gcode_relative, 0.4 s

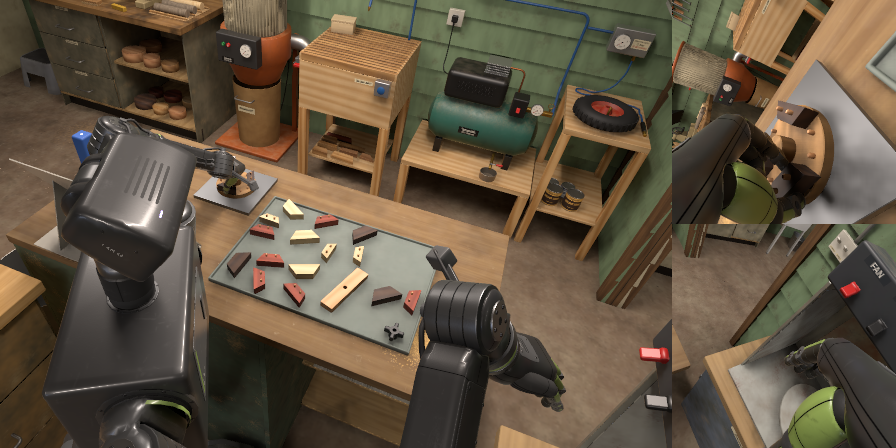R 489 -197 430, 0 0 -100, 100 0 0, 96, tips 15 -12 123, 21 106 124, 4 106 125, -13 107 122, -28 104 102. L 139 758 50, -27 26 -93, -52 -85 -8, 14, tips 16 -27 124, 16 -66 125, 7 -45 62, -10 -43 56, -22 -42 51. Base. Camera 185 -458 991, 18 72 -67, 98 -19 7

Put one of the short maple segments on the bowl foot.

T1 G91 G1 X0.0 Y-0.3 Z-0.1
T2 G91 G1 X0.0 Y0.0 Z0.0 A0.0 B0.0 C0.0 S20.1
T2 M100 (thumb) -1.1 1.6 0.1
T2 M100 (index) 0.1 -2.4 0.1
T2 M100 (middle) -0.5 0.8 8.8
T2 M100 (ring) 0.2 1.9 7.8
T2 M100 (little) -0.2 2.6 5.6
